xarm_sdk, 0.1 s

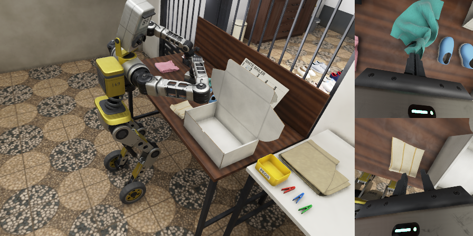R 372 -205 945, 0 0 -100, 55 -83 0, 35. L 567 79 905, 32 -1 -95, -3 -100 0, 2. Base. Camera -437 -1236 1824, 44 63 -64, 86 -51 8
right.set_servo_cartesian([371.5, -204.8, 944.6, 180.0, 0.1, 33.6])
right.set_gripper_position(269)
left.set_servo_cartesian([567.1, 79.0, 905.4, 179.8, -18.8, -1.5])
left.set_gripper_position(14)
base.move(0.0, 0.0, 0.0)

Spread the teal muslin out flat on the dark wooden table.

right.set_servo_cartesian([371.4, -204.7, 945.0, 179.9, 0.1, 33.6])
left.set_servo_cartesian([553.2, 81.8, 930.3, 180.1, -20.2, -1.6])
left.set_gripper_position(4)
base.move(-0.1, 0.0, 0.0)
